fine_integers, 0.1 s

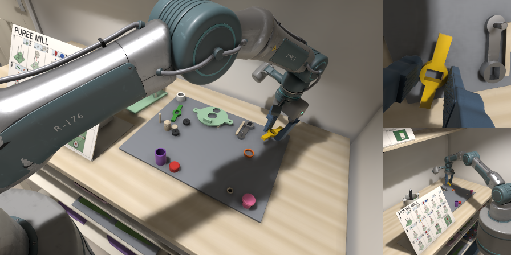R 734 -267 50, 4 9 -100, 37 92 10, 32. Base. Camera 113 -322 546, 64 36 -68, 54 -84 6
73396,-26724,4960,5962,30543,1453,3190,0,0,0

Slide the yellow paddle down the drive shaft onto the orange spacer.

73034,-22810,7811,5614,30638,1474,2905,10,-25,-3
